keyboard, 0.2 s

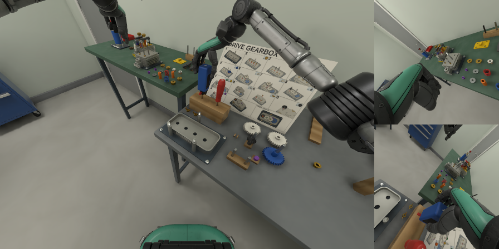R 69 245 504, 0 100 0, -80 0 60, 61, tips 15 8 125, 21 84 125, 4 85 125, -12 85 121, -27 86 109. L -250 154 595, -12 98 18, 22 20 -96, 0, tips 21 -44 80, 17 -48 125, 6 -43 74, -10 -40 66, -22 -39 60. Base. Head 0 35. Camera 446, 0 75 66, 100 0 0

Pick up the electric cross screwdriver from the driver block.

R> f7 x8 thumb 0 1 0 index 0 -3 0 middle 0 -2 0 ring 0 -3 0 little 0 -2 0
